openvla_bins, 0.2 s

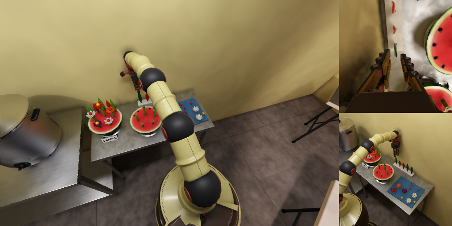R -251 -188 1112, 0 59 81, 30 77 -56, 24. Camera 982, 0 -59 -81

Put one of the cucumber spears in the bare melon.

128 139 143 128 128 128 46
